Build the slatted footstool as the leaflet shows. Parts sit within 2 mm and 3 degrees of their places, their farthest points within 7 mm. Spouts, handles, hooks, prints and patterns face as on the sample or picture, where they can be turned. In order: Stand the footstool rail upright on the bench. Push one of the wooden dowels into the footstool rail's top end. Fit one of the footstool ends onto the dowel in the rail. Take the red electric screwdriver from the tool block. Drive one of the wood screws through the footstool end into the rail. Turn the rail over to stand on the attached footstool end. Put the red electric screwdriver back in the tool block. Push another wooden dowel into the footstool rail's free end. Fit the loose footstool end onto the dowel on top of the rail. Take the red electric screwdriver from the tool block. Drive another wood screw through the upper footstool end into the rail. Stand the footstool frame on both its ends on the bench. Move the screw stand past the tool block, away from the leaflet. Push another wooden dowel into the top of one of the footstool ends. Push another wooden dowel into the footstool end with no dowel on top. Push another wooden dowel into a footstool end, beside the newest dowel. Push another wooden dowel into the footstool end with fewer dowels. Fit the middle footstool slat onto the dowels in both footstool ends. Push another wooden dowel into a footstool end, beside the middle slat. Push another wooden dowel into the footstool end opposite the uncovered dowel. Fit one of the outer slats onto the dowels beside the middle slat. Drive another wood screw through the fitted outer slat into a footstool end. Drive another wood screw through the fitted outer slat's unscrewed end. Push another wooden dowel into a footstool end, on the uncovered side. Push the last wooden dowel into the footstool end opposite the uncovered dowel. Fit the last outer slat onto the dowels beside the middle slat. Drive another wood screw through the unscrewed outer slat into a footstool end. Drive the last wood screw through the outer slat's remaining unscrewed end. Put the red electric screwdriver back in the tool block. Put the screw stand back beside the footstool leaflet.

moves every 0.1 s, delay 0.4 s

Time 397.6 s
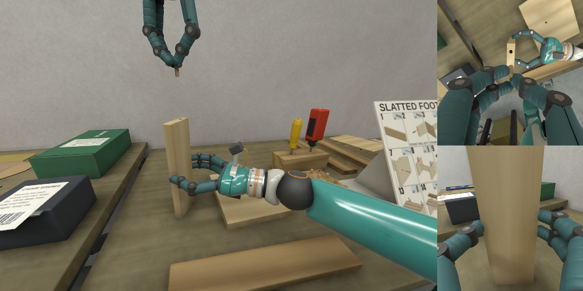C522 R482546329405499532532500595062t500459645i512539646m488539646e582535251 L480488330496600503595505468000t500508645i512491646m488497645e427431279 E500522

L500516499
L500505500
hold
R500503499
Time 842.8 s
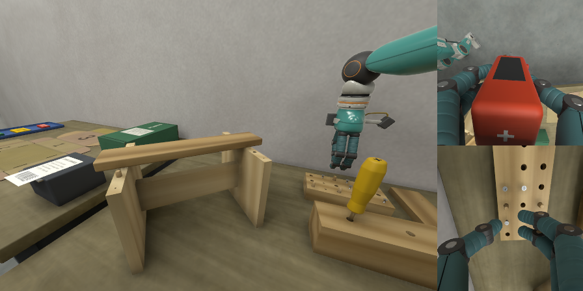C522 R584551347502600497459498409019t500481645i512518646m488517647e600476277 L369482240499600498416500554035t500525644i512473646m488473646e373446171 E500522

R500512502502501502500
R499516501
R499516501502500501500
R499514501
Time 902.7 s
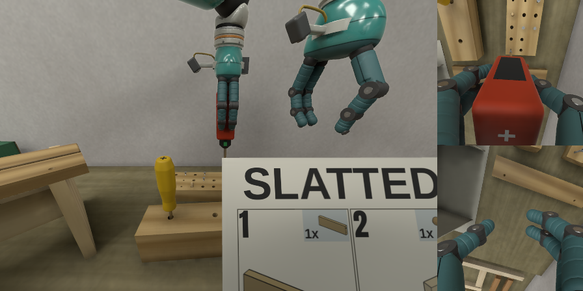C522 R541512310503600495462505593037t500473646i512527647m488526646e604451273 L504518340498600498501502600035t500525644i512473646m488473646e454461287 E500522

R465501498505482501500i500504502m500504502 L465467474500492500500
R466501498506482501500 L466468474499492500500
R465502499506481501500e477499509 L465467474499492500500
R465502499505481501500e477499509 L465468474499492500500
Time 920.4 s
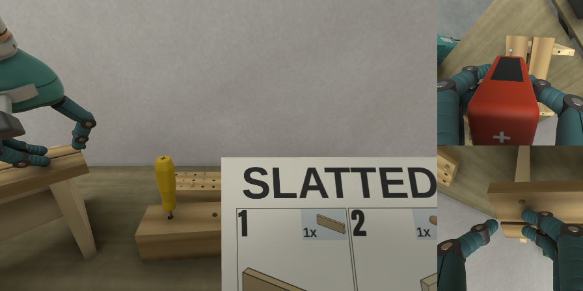C522 R436523305474585546425512435029t500476646i512522646m488522647e525458280 L393486257499600498429501571034t500524643i512472646m488472646e366444191 E500522

Ri500512503
L499501501
L499502502
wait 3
R500501500i500513503 L500496501
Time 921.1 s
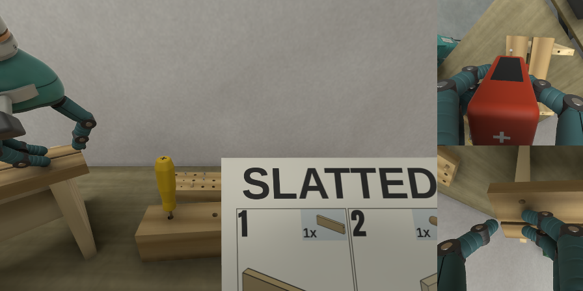C522 R436523305474585546425512435029t500476646i512522646m488522647e525458280 L393485257499600498429501571034t500524643i512472646m488472646e366444191 E500522

R500494500 L500491501
R499487500 L500484501
R502481500i500499500 L503480503m500540481
R513479499i500491498 L514481512
R526480498i500490498 L524486523499500500500
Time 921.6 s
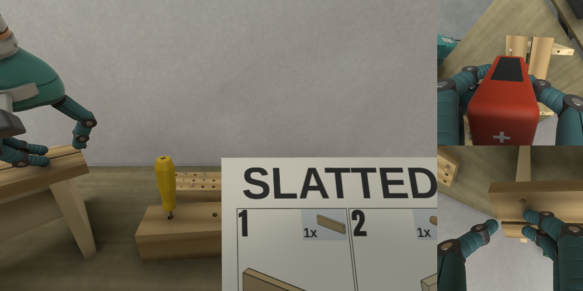C522 R436522305474585546425512435031t500476646i512527648m488522647e525458280 L393485257499600497429501571034t500524643i512472646m488472646e366443191 E500522

R538485498i500492498e537483510 L532493531
R545490497e543484510 L537498535
R547492496e546488508 L538500535
R548492495e547490505 L538500535
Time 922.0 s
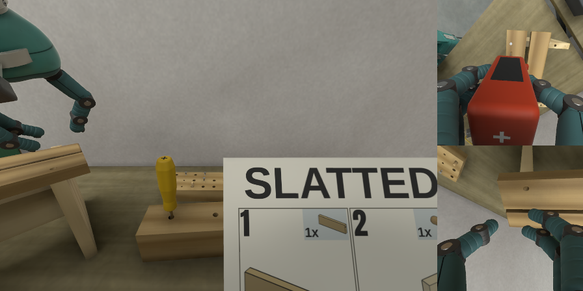C522 R438515305474585546425513435033t500476646i512531649m488522647e528453280 L395478259499600498429501571034t500524643i512472646m488472646e366443197 E500522

R548492495e547491502 L538500536
R548493496e547492500 L538501536
R548493496e548493497 L538501536e522496548
R546493496e547494494 L537500535500500499500e526495544
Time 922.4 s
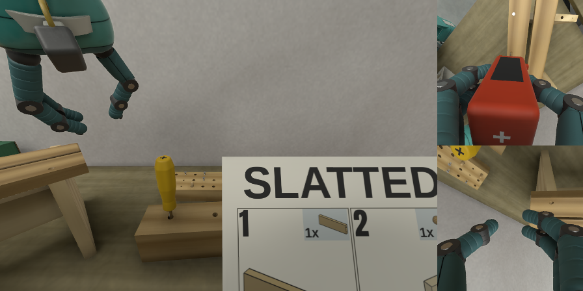C522 R459509303474585546425513435030t500476646i512523647m488522647e546447284 L412476275499600497429502571034t500524643i512472646m488472646e367441220 E500522

R538493496e539495492 L537499534
R529496497e529496493 L538501535
R515498499 L538500536
L537501536
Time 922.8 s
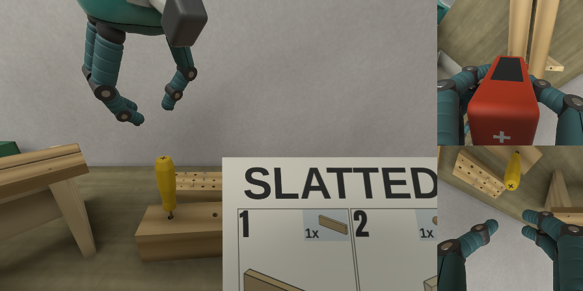C522 R480505301474585546425513435030t500476646i512523647m488522647e566443284 L428476291500600497429502571034t500524643i512472646m488472646e375440243 E500522

R500500501 L537499535
L537500535
L537504535
L536510534500500499500
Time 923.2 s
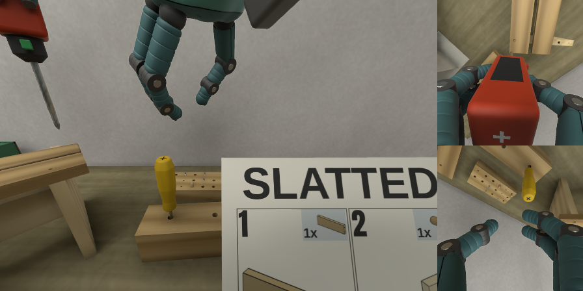C522 R490503301474585546425512435030t500476646i512523647m488522647e579441281 L445476307500600496429503571034t500524643i512472646m488472646e388439261 E500522

L532520530
L529530527
L525537524
L523540523
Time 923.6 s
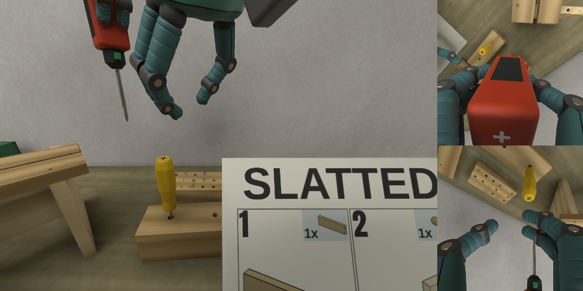C522 R490503301474585546425513435030t500476646i512523647m488522647e579441281 L461478322500600496429503571034t500524643i512472646m488472646e406439274 E500522

L523540522
L523540522
L523539522
L523539521
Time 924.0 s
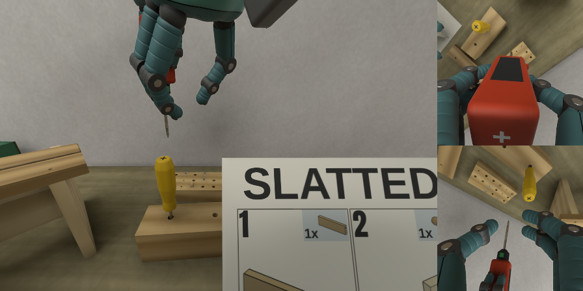C522 R490503301475585546425513435030t500476646i512523647m488522647e579441281 L474491334501600496429504571034t500524643i512472646m488472646e421445282 E500522

L519532517
L514524513
L507512507
hold
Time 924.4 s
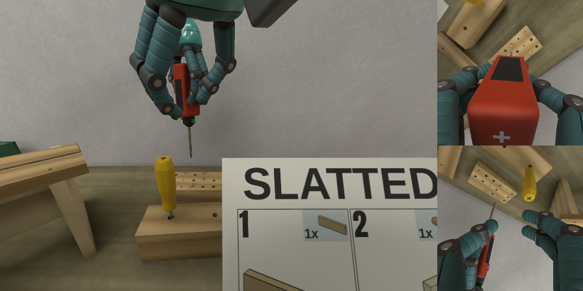C522 R490503301475585546425513435030t500476646i512523647m488522647e579441281 L484509343501600496429504571034t500524643i512472646m488472646e435455287 E500522

L500499500500500499500
hold
hold
hold
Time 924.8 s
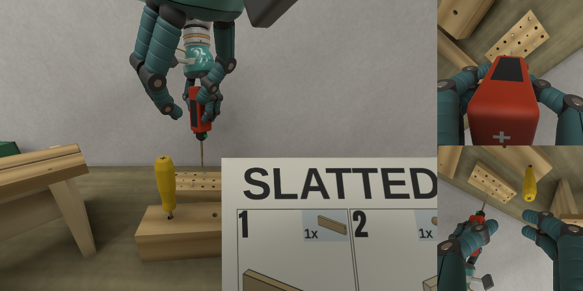C522 R490503301474585546425513435030t500476646i512523647m488522647e579441281 L489518348501600496429504571034t500524643i512472646m488472646e447461288 E500522

hold
L500498499
L500497499
hold
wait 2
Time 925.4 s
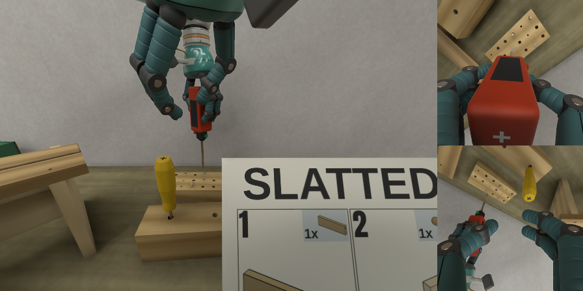C522 R490503301474585546425513435030t500476646i512523647m488522647e579441281 L489518348502600496429504571034t500524643i512472646m488472646e447461288 E500522

L501504500
L501510500
L500515500
L500515500
L500510500501501500500
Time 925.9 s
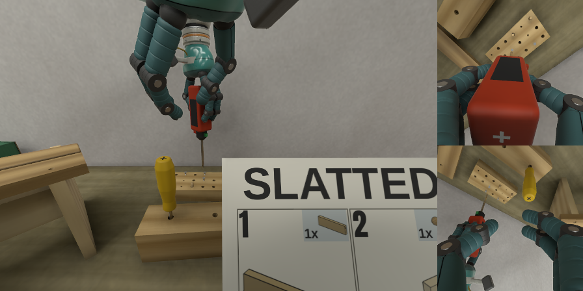C522 R490503301474585546425513435030t500476646i512523647m488522647e579441281 L489517348502600496429505571034t500524643i512472646m488472646e447461288 E500522

L500505500
hold
hold
hold
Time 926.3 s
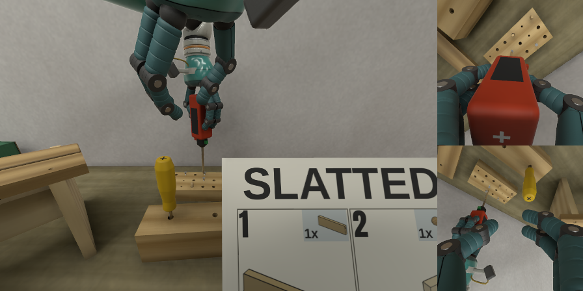C522 R490503301474585546425513435030t500476646i512523647m488522647e579441281 L489522348502600495429505571034t500524643i512472646m488472646e447464288 E500522

L500500500
L499503500500499500500
L499507500499499500500
L499509500
L500509499
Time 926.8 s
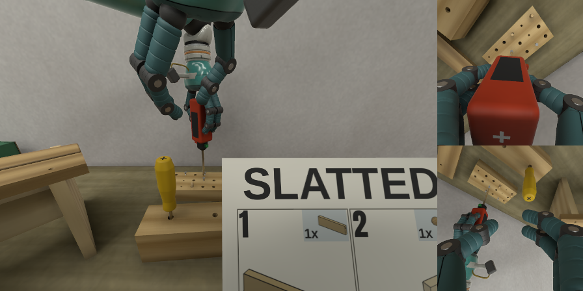C522 R490503301474585546425513435030t500476646i512523647m488522647e579441281 L489525348502600496430504571034t500524643i512472646m488472646e446465288 E500522

Lt500458475
L500507500
hold
hold
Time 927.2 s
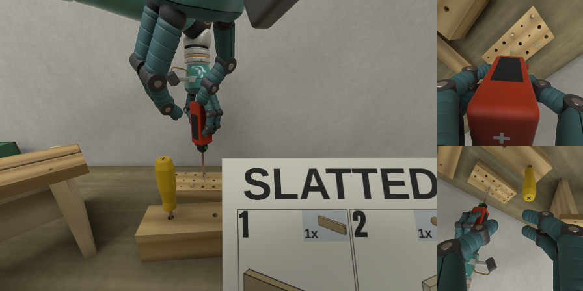C522 R490503301474585546425513435030t500476646i512523647m488522647e579441281 L489526348502600496429504571034t500524643i512472646m488472646e447466288 E500522

hold
L499505499500500501500
hold
L499505500
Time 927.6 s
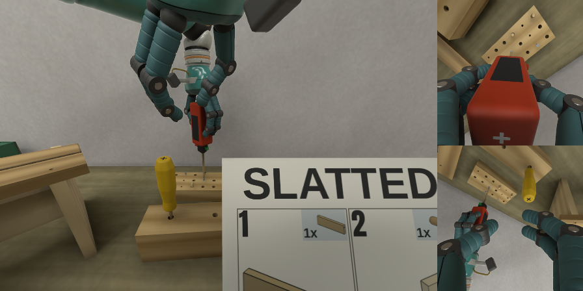C522 R490504301474585546425513435030t500476646i512523647m488522647e579442281 L489527348502600496429505571034t500524643i512472646m488472646e447466288 E500522

hold
hold
hold
hold
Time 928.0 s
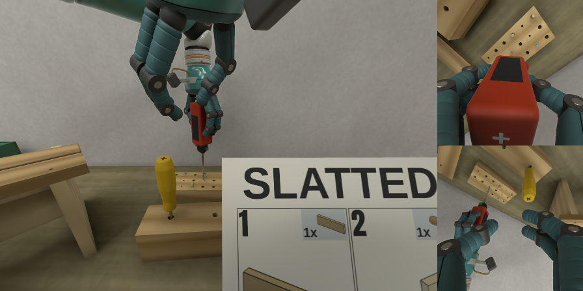C522 R490504301474585546425513435030t500476646i512523647m488522647e579441281 L489527348502600496429504570034t500524643i512472646m488472646e447466289 E500522

hold
hold
hold
hold
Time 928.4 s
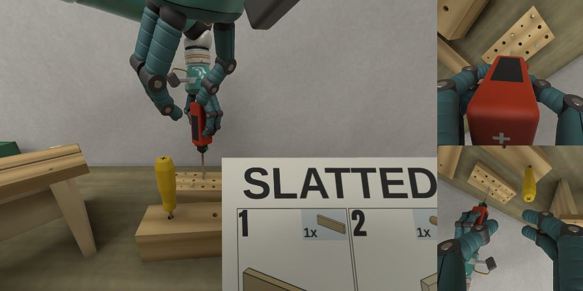C522 R490504301474585546425513435030t500476646i512523647m488522647e579441281 L489527348502600496429504571034t500524643i512472646m488472646e447466289 E500522

hold
hold
hold
hold
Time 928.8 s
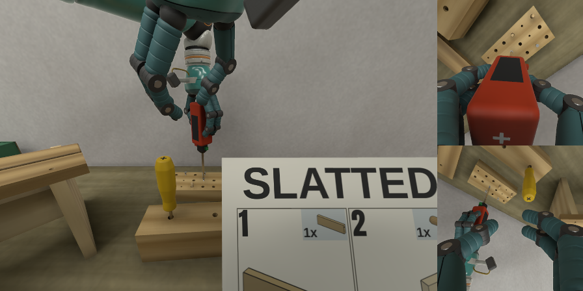C522 R490503301474585546425513435030t500476646i512523647m488522647e579441281 L489527348502600496429504571034t500524643i512472646m488472646e447466289 E500522

hold
hold
R500500500
hold
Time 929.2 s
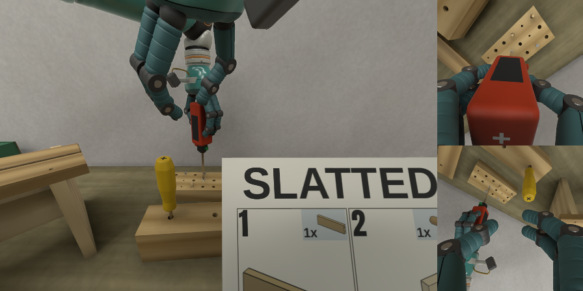C522 R490503301474585546425513435030t500476646i512523647m488522647e579441281 L489527348502600496429504571034t500524643i512472646m488472646e447466289 E500522

hold
hold
hold
hold
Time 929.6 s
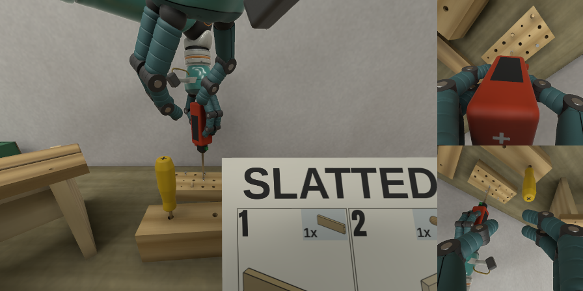C522 R490503301474585546425513435030t500476646i512523647m488522647e579441281 L489527348502600496429504571034t500524643i512472646m488472646e447466289 E500522

hold
hold
hold
hold
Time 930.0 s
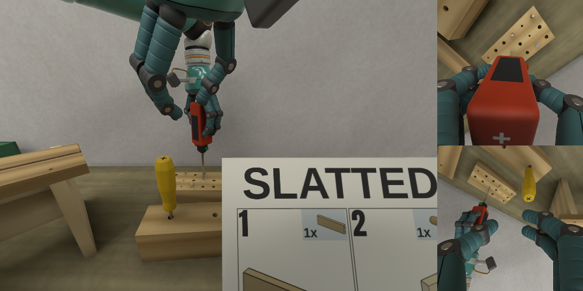C522 R490503301474585546425513435030t500476646i512523647m488522647e579441281 L489527348502600496429504571034t500524643i512472646m488472646e447466289 E500522

hold
hold
hold
hold
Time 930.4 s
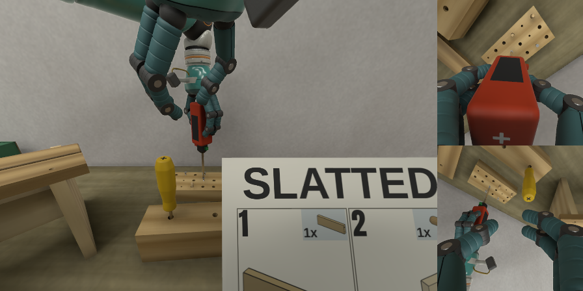C522 R490503301474585546425513435030t500476646i512523647m488522647e579441281 L489527348502600496429504571034t500524643i512472646m488472646e447466289 E500522

hold
hold
hold
R495502498500496500500 L499500500
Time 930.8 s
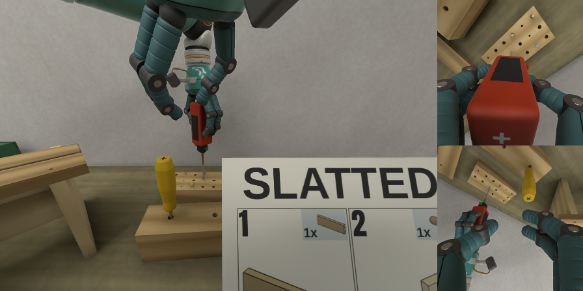C522 R490503301474585546425513435030t500476646i512523647m488522647e579441281 L489527348502600496429504571034t500524643i512472646m488472646e447466289 E500522

R489503494500491500500 L499493500
R483505490499486500500 L500484500
R479506487499483500500 L501475499
R478507486500481500500 L503468496
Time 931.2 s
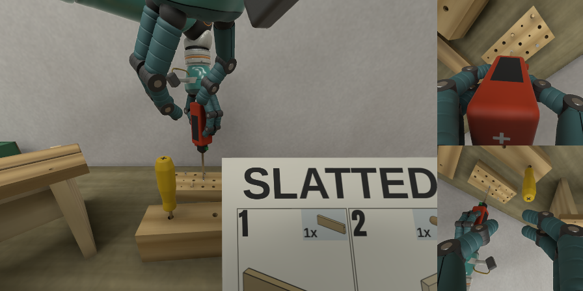C522 R490503301474585546425513435030t500476646i512523647m488522647e579441281 L489527348502600496429504571034t500524643i512472646m488472646e447466289 E500522

R478507486500481500500 L507462493500501500500
R478507486499482500500 L515461486500503500500
R478507487499483500500 L521463479499504500500
R482506489499485500500 L526464475499505500500
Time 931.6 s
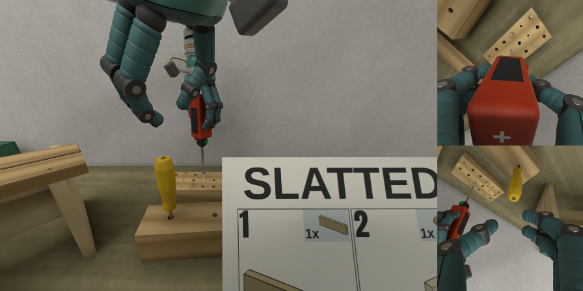C522 R483505297466585540438512422030t500476646i512523647m488522647e577443282 L489521348501600496429504571035t500524643i512472646m488472646e447463288 E500522

R486505492499488500500 L528465473500505500500
R493503495500494500500 L528467473500505500500
L529467473499505500500
L529467473499505500500
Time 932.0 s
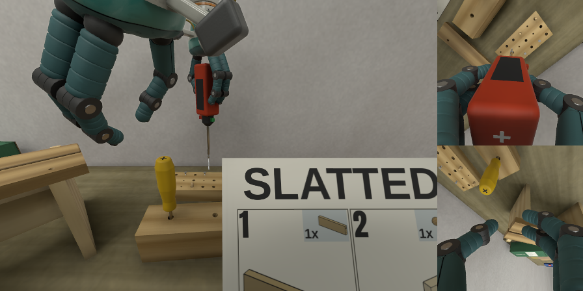C522 R474508290457586529462512408030t500476646i512523647m488522647e572447284 L495505342501600496432504573035t500524643i512472646m488472646e447454287 E500522

L529468472500505500500
L528467473500505500500
L527468474499505500500
L523474478499504500500
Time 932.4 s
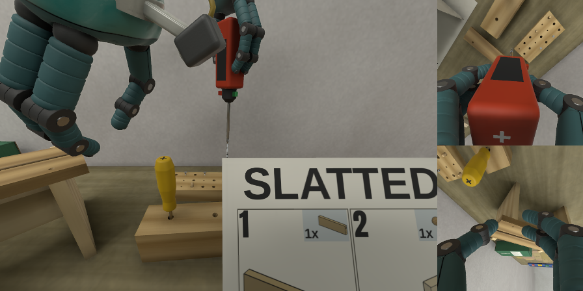C522 R470509288454586524472512405030t500476646i512523647m488522647e570448285 L507489331501600496438504578035t500524643i512472646m488472646e452445285 E500522

L518480483500503500500
L509489492
hold
hold
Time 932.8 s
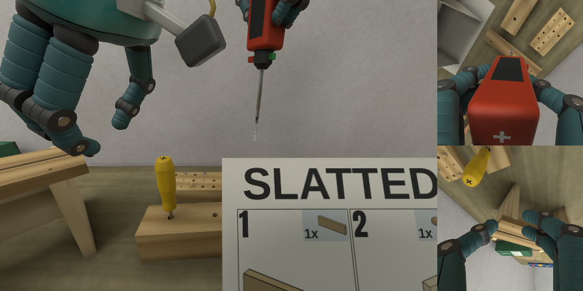C522 R470509288454586524472512405030t500476646i512523647m488522647e570448285 L518477320501600496443504582035t500524643i512472646m488472646e461437281 E500522

hold
R500500500
hold
B500501501
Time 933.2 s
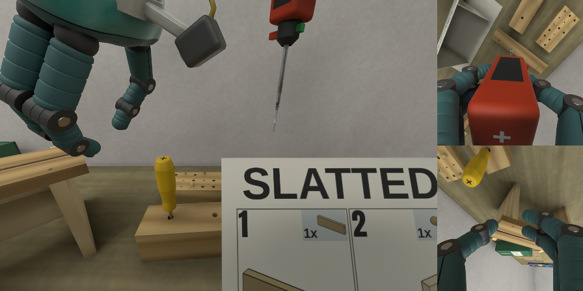C522 R470509288454586524472512405030t500476646i512523647m488522647e570448285 L524470314500600496446504584035t500524643i512472646m488472646e465434278 E500522

B499504502
B499509504
B498514506
B498519509
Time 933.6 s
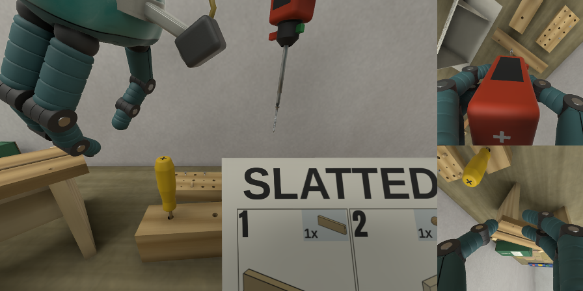C522 R470509288454586524472512405030t500476646i512523647m488522647e570448285 L524470315500600496446504584035t500524643i512472646m488472646e465434278 E500522

B497523511
B497526512
L499499499 B496529514
B496531515
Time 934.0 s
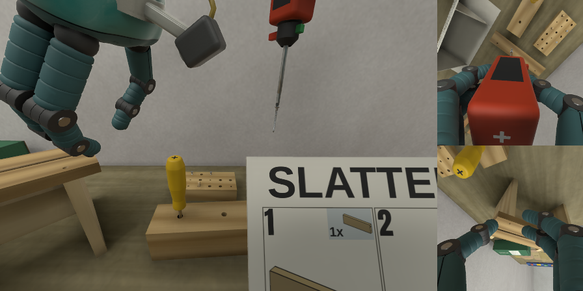C522 R470509288454586524472512405030t500476646i512523647m488522647e571448285 L524470315500600496446504584035t500524643i512472646m488472646e466434278 E500522

B495534516
B495536517
B495537518
B495537518
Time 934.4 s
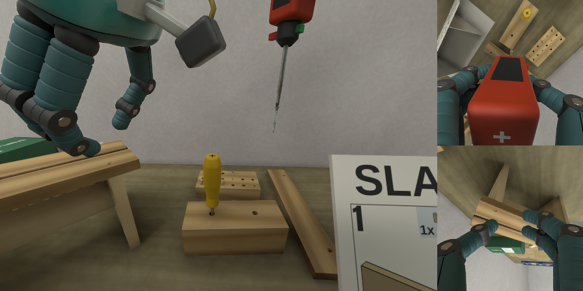C522 R470509288454586524472512405030t500476646i512523647m488522647e572448285 L524470314500600496446504584035t500524643i512472646m488472646e467434278 E500522

B495537518
B495537518
B496535517
B496533515
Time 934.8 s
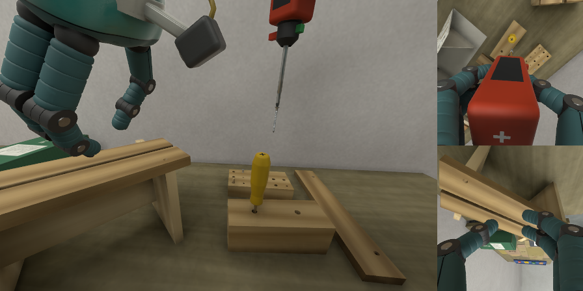C522 R470509288454586524472512405030t500476646i512523647m488522647e573448285 L524470314500600496446504584035t500524643i512472646m488472646e467434279 E500522

B496531514
B496528513
B497524512
B497520510
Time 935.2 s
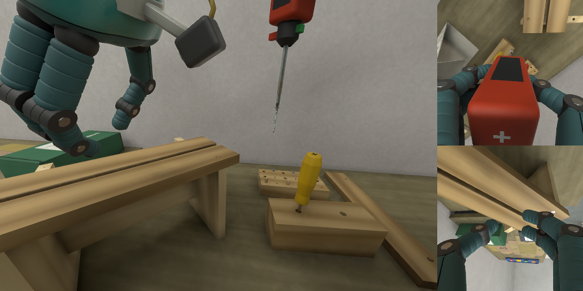C522 R470509288455586524472512405030t500476646i512523647m488522647e573448285 L524470314501600496446504584035t500524643i512472646m488472646e467434279 E500522

B498516508
B499512506
B499507503
hold
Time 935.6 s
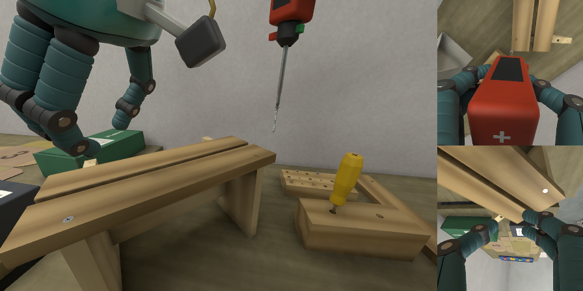C522 R470509288455586524472512405030t500476646i512523647m488522647e572448285 L524470314501600496446504584035t500524643i512472646m488472646e466434279 E500522

hold
hold
hold
hold
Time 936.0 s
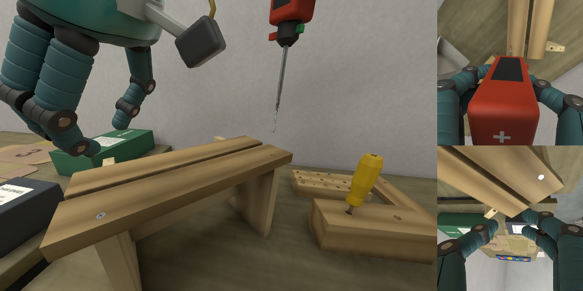C522 R470509288455586524472512405030t500476646i512523647m488522647e571448285 L524470314501600496446504584035t500524643i512472646m488472646e465434278 E500522

hold
hold
R501502500 L501500500
R503511499 L503506499
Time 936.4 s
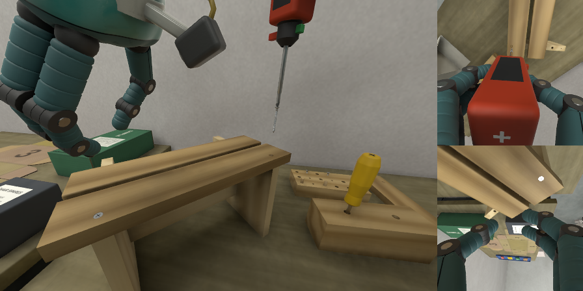C522 R470509288454586524472512405030t500476646i512523647m488522647e570448285 L524470314500600496446504584035t500524643i512472646m488472646e465434278 E500522

R506520499 L505512498
R506525499500501500500 L506515498500501500500
R504524499 L506513498
R502515499 L503508498
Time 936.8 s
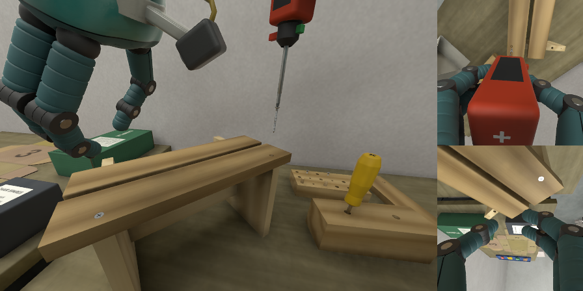C522 R470510288454586524472512405030t500476646i512523647m488522647e570448285 L524470314500600496446504584035t500524643i512472646m488472646e465434278 E500522

hold
R500501500
L500499500
R499500499
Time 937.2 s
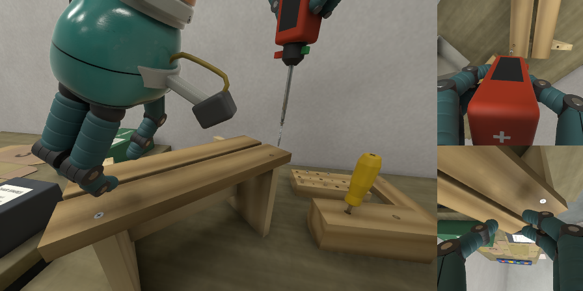C522 R472519288455586525471512405030t500476646i512523647m488522647e571454286 L527476314500600496447504585035t500524643i512472646m488472646e465437279 E500522

R497499499 L499501500
R494499498499500499500 L496502500500500499500
R494504498 L494503501
R496510499 L494504501
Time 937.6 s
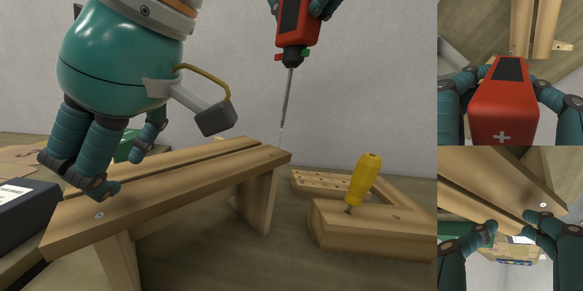C522 R472521288455586525471512405030t500476646i512523647m488522647e571455286 L527477314500600496447504584035t500524643i512472646m488472646e465438280 E500522

R499512500 L496504500
R500508500 L498502500
R501507501 L499500500
Ri500502501
